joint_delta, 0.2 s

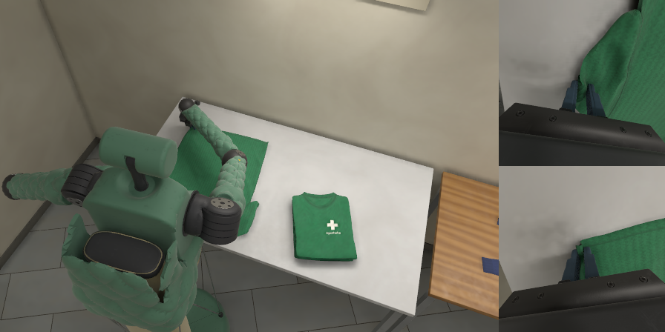R joints 57 -6 -69 49 -139 77 -128, 913 213 836, 21 0 -98, 1 -100 0, 10. L joints 9 60 -50 133 -138 86 -121, 414 278 836, 1 0 -100, -3 -100 0, 17. Torso joints 849. Base. Camera -559 -487 2609, 58 14 -80, 27 -96 2

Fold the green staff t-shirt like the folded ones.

R498500501499501497499497 L501498498498497504500497 B500500500
